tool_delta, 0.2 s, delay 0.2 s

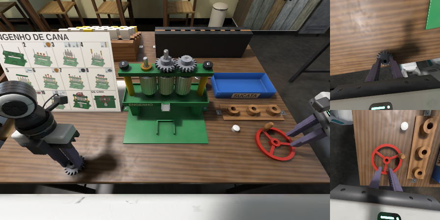R 437 449 194, 0 100 0, 12 0 99, 26. L -303 476 124, 0 97 -23, 100 0 -3, 33. Base. Head 0 55. Camera 508, 0 82 57, 100 0 0

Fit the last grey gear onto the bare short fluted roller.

R500500500 L512529417497500484467 B500500500
